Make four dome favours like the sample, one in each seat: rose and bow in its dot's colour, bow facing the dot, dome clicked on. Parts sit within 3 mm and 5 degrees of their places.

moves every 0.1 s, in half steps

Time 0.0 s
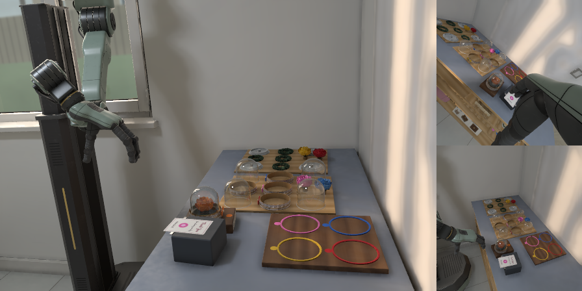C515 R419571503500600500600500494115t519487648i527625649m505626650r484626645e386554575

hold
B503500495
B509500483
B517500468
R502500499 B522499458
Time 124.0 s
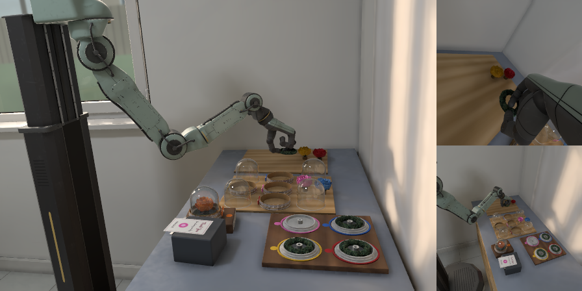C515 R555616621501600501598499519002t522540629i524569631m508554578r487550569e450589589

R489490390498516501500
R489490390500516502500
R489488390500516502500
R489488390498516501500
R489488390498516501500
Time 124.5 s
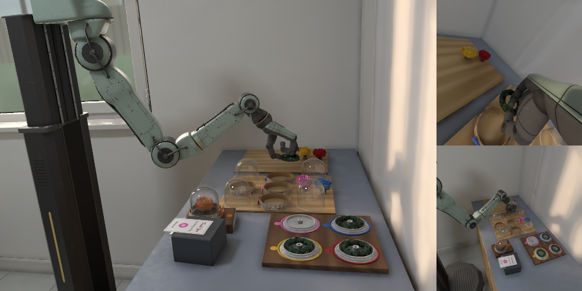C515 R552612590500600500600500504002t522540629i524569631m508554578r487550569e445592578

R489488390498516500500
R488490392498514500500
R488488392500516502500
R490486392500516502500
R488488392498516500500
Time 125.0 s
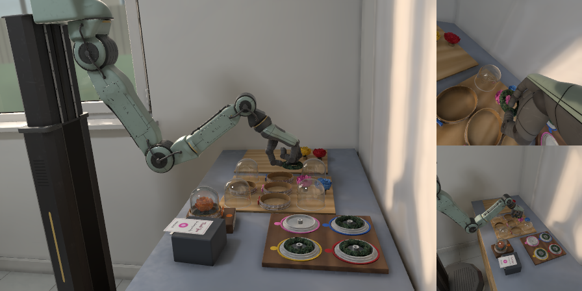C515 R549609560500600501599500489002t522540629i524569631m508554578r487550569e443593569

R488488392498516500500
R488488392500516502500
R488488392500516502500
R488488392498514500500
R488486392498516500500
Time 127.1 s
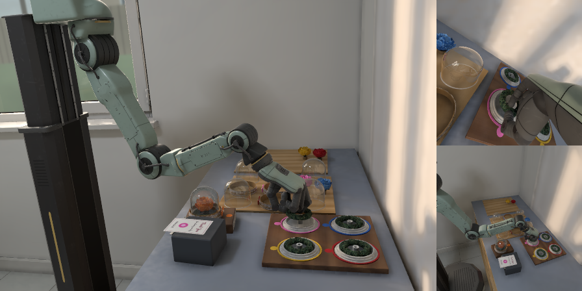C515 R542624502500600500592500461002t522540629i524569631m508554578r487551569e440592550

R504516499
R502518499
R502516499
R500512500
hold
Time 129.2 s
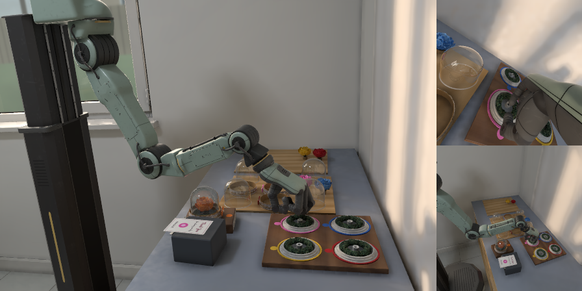C515 R543624502500600500592500462009t522536629i523576631m508553588r487548579e441591549

R539448508500488500500
R561442513500480502500
R570442516500474502500
R570446516500474500500
R557456512502480499500
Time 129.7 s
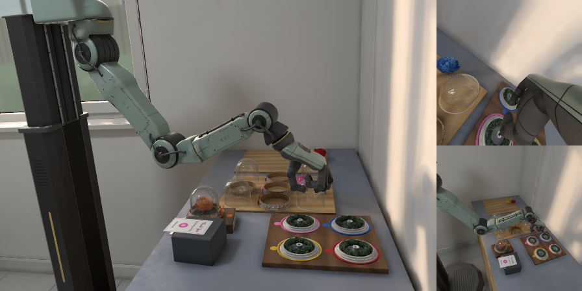C515 R559609505499600500598501480009t522536629i523576631m508552590r487549579e456580544

R537468509500488498500
R519482505500494498500
hold
R502500500500500500500
hold
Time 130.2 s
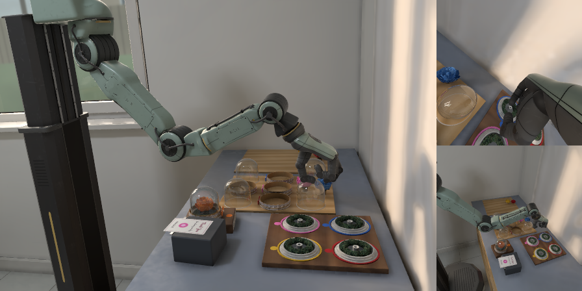C515 R564604506500600500599500486009t522536629i523576631m508552590r487549579e461576542

hold
Rt500499501i500502502
Rt501492510i499512512m499501512
Rt501479519i501529519m498514538
Rt499463518i505541515m499547555
Rt498462508i505532505m501563545
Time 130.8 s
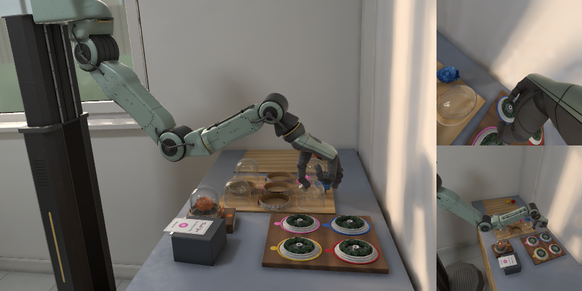C515 R564604506500600500599500486038t523521644i523599649m507558618r487549579e461576542

Rt497475500i506514499m502556520
Rt498487498i504506499m501531503
Rm500513499
hold
R502500507500498500500t500508501i500497500m500496499
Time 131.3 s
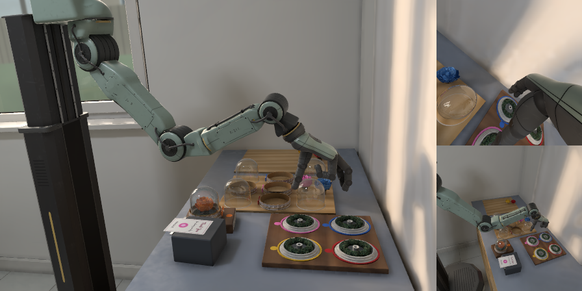C515 R564604506500600500599500486115t520487647i531625649m508625650r487549579e461576542

R505500520500494500500t500511501i500492501m500491500
R512498542500490500500t500512501i500489501m500489500
R518498566500488500500t500511500i500490500m500489500
R522500584500484500500t500511500i500490500m500489500
R526500593500480500500t500505500i500490500m500489500
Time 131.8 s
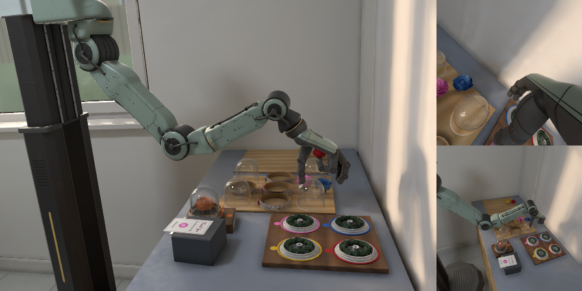C515 R568604520500600500600500496086t520505649i530610650m508610650r487549579e463576547

R527498598500480500500t500505500i500495500m500495500
R526498599500480500500t500504500i500496500m500496500
R527500598500478500500t500503500i501500500m500499500
R526502591502478500500t500506500i500498500m500497500r500500497
R522512576502482499500t500499500i500501500m501500500r500500501
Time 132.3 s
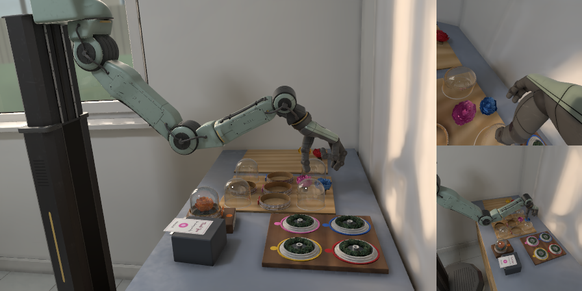C515 R576604547499600500599501516073t520511649i531603650m508603650r487549579e468574557

R515532553500490498500t500503500i500498500m500498500r500499500
R507544531t500498500m500499500r500500502
R503540513
R501526502
R500512500
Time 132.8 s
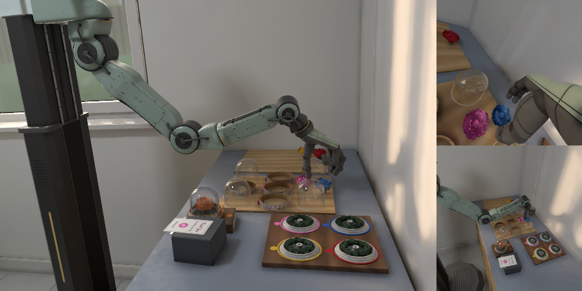C515 R578613555500600500598500521072t519511649i531602650m508601650r487549580e468575560

hold
hold
hold
R504506501
R506516500
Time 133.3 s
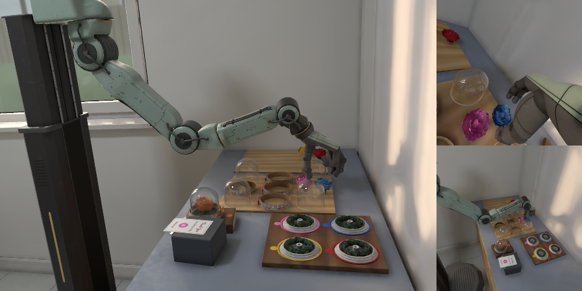C515 R579615555500600500598500521072t519511649i531602650m508601650r487549580e468576560

R506524500
R504526499
R502524500m500501500
R500520500
hold
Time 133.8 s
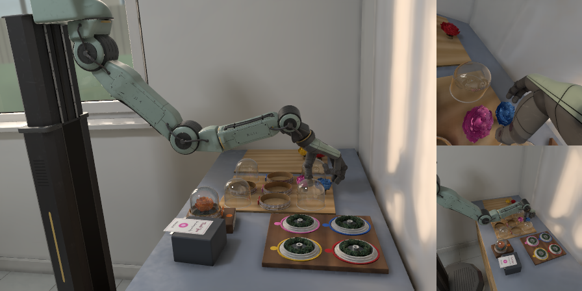C515 R579621555500600500598500521072t519511649i531602650m508602650r487549580e467576560

hold
R500500500
hold
Rt500501500i500499500m500498500
Rt500505500i500495500m500495500
hold
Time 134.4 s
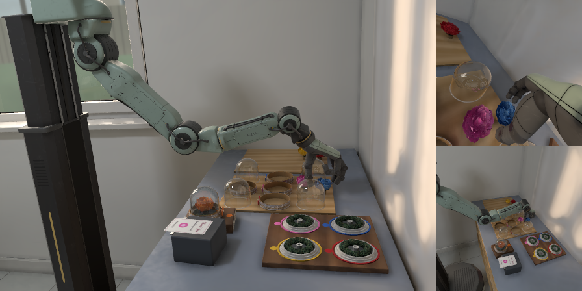C515 R580621555500600500598500521069t520512649i531600650m508600650r487549580e467576560

Rt500504500i500495500m500495500
Rt500504500i500495500m500495500
Rt500504500i500495500m500495500
Rt500504500i500495500m500495500
Rt500504500i500495500m500495500
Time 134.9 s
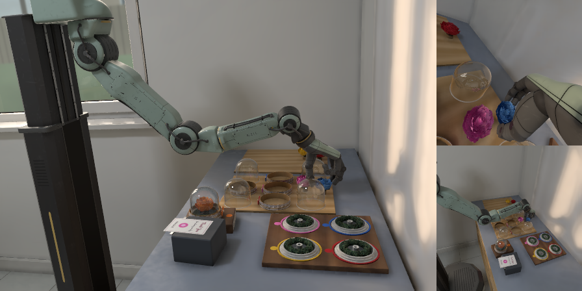C515 R580621555500600500598500521055t520518649i531592650m508592650r487549580e467576560

Rt500504500i500494500m500495500
Rt500499500i500494500m501500500
Rt500502500i500499500m500499500
Rt500507499i500499499m500498499r500500498
Rm500497499r500500496
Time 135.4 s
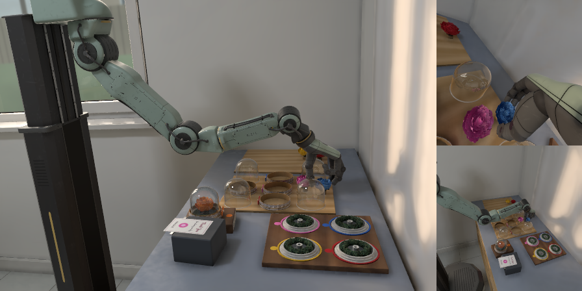C515 R580621555500600500598500521052t520519649i531588650m508590650r487549579e467576560

Rt500507499i499497499m500496499
R500498500r500500496
R500488500r500500497
R500476500r500500497
R500462500i500497500r500501497
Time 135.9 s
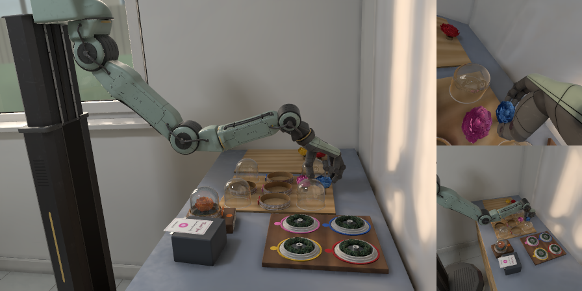C515 R580619555500600500598500521051t520519649i530588650m508590650r487549574e467576560

R500454500
R500454500
R500464500
R500480500
hold
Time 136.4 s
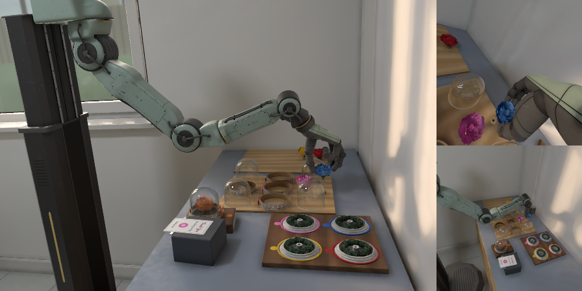C515 R580608555500600500598500521051t520519649i531588650m508590650r487550571e469574560

hold
R500484498
R500468494
R502466476500504500500
R502474453502512500500
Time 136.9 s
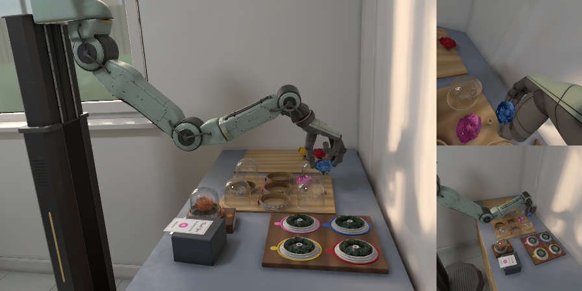C515 R580604554500600500598500520051t520519649i531588650m508590650r487550571e471572559

R503488422502520500500
R504506402500524502500
R505514392500526500500
R505512390498526500500
R503512391498526500500
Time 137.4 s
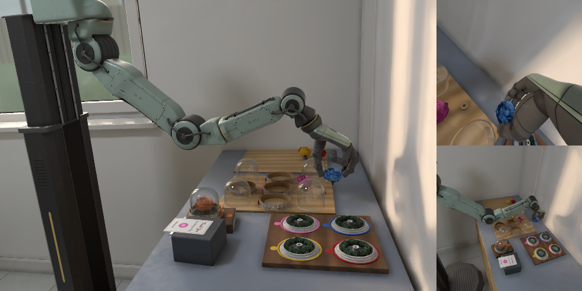C515 R581604530500600501600500500051t520519649i531588650m508590650r487550571e472568549

R502512393498526500500
R505512392498526500500
R504514394499526498500
R502516410499522498500
R503518433500518500500
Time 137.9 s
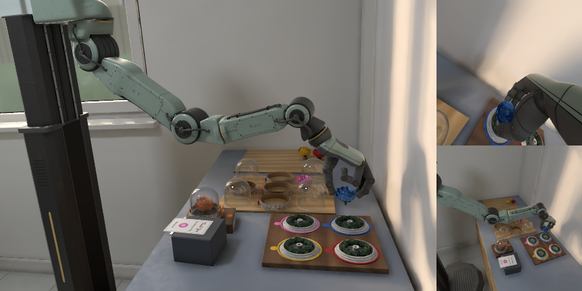C515 R581607500500600500597500475051t520519649i531588650m508590650r487550571e474561538

R502526461
R502530482498504500500
R501520496
hold
R500500502
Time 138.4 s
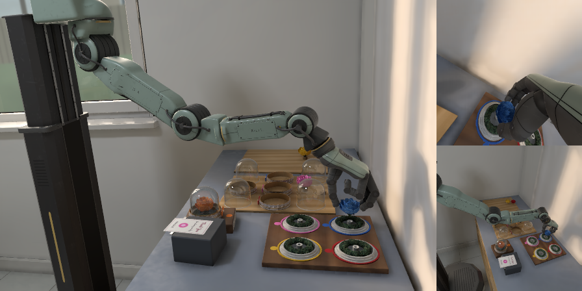C515 R582613492500600500595501469051t520519649i531588650m508590650r487550571e475558535

hold
R502502500
R502506500
R504512501
R502516500
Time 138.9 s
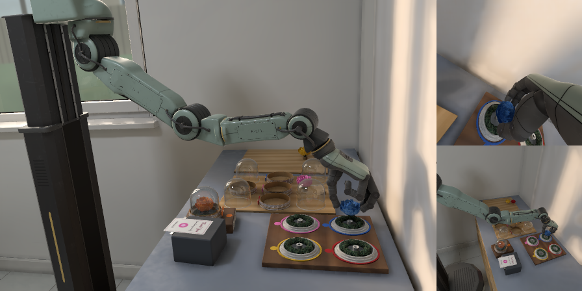C515 R582615492500600500595500469051t520519649i531588650m508590650r487550571e475557535

R500516500
R500516500
R500514500
hold
R500502500
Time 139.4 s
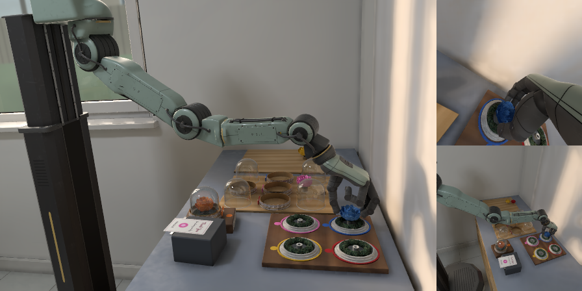C515 R582618492500600500595500469051t520519649i531588650m508590650r487550571e475557535

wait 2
Rt500504500i500498500m500498500
Rt500501500i500499500m500499500
Rt500499500i500501500m500501500
hold
Rt500499500i500501500m500501500
Rt500499500i500501500m500501500
Rt500497500i500503500m500503500
Rt500494500i500509500m500507500r500499502
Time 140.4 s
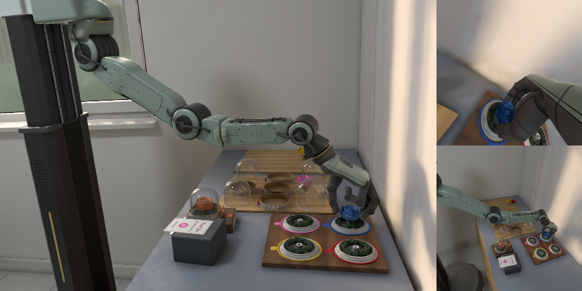C515 R582618492500600500595500469056t519517649i531590650m508592650r487550571e475557535

Rt500492500i500511500m500510500r500499505
Rt500495500m500507500r500499506
Rt500498500r500500505
Rr500500503
R500496502r500500502
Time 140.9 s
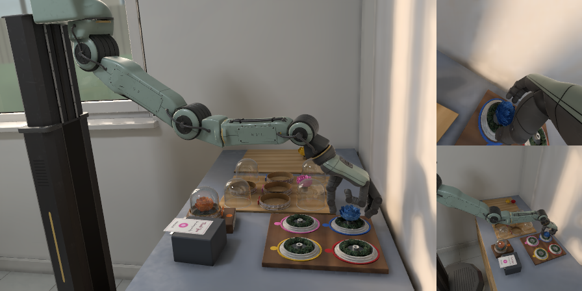C515 R582618492500600500595500469072t519510649i531601650m508601650r487549578e475557535

R500484502
R500470502
R497452512
R494442523
R489448545500496500500
